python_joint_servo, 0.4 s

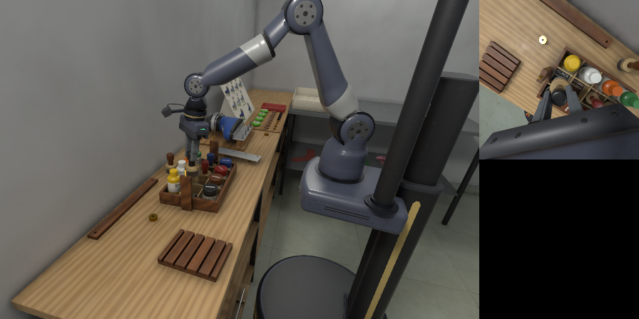R joints -22 39 81 5 53 -37, 524 210 183, 8 11 -99, 83 -55 0, 28. Torso joints 544. Base. Camera 121 884 564, 29 -84 -45, -93 -35 5
arm.servo_j([-0.391, 0.687, 1.413, 0.092, 0.931, -0.643])
arm.gripper.move(0.028)
torso.move(0.544)
base.move(0.000, 0.000, 0.000)

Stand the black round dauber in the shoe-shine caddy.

arm.servo_j([-0.392, 0.760, 1.444, 0.100, 0.824, -0.654])
arm.gripper.move(0.000)
